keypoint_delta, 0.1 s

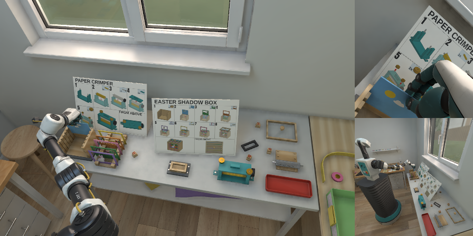R -604 1042 841, 1 98 18, 17 -18 97, 0, tips 15 40 124, 24 53 125, 5 52 125, -10 43 56, -22 42 51. Base. Camera 1202, -6 78 63, 100 7 0

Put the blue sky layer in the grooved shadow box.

R498528492504497516504494516t502513495i499494498m500494497r500499500l500500500 B500500500
